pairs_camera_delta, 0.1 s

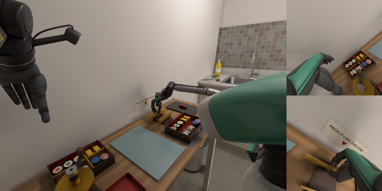R 96 114 949, 5 94 34, -67 -22 71, 15, tips 15 32 125, 24 62 125, 6 62 125, -10 40 66, -21 39 60. L -260 36 345, 4 94 35, 66 23 -71, 96, tips 15 12 123, 21 -106 124, 4 -106 125, -13 -107 122, -28 -104 102. Camera 488, -5 -94 -34

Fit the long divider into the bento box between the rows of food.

R: position x=+0 y=+3 z=+1 grip=-1 thumb thumb_x=+0 thumb_y=+0 thumb_z=+0 index index_x=+0 index_y=+0 index_z=+0 middle middle_x=+0 middle_y=+0 middle_z=+0 ring ring_x=+0 ring_y=+0 ring_z=+0 little little_x=+0 little_y=+0 little_z=+0 | L: position x=+0 y=+0 z=+0
